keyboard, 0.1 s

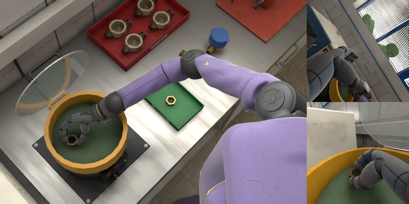R -203 1243 415, -30 70 -65, -94 -10 33, 30, tips 17 18 105, 26 64 107, 7 64 107. L -20 912 62, 1 -17 98, 100 -8 -3, 83, tips 17 11 104, 26 -92 107, 7 -92 107. Camera 1408, 5 91 41, 100 -6 0

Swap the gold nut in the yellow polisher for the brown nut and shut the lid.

R> f5 x15
